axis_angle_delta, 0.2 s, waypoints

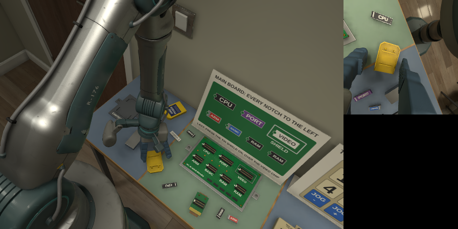R 338 -13 56, -23 -7 -97, -70 70 12, 71. Camera 62 -248 868, 49 27 -83, 56 -82 7

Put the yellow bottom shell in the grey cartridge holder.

position: 0.0 0.0 -0.3; rotation: 0.76 -0.59 -0.28 0.3
